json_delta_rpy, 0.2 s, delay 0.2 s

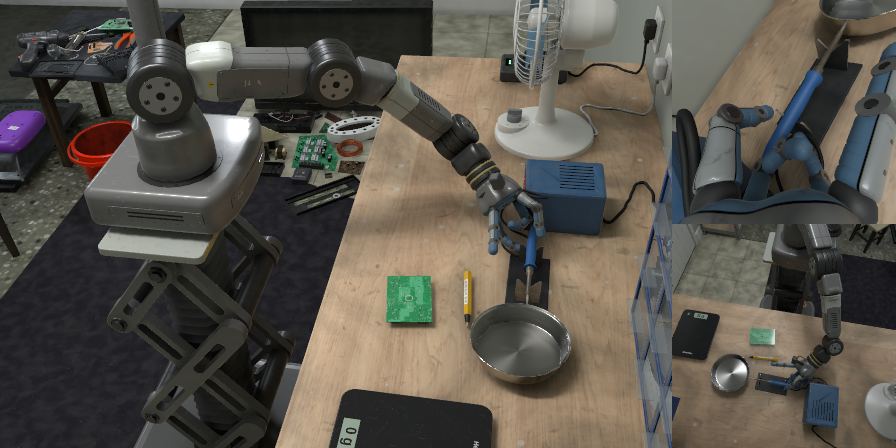R 622 63 44, 64 -56 -53, -56 13 -82, 35, tips 0 -24 121, 100 0 104, 0 24 123, 17 0 79. Camera 557 -977 902, -21 75 -62, 98 21 -7

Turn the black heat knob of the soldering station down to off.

{"arm": {"position": {"x": -4.3, "y": 0.5, "z": 3.5}, "rotation": {"roll": -0.3, "pitch": 0.5, "yaw": 0.0}, "grip": 0.29}}
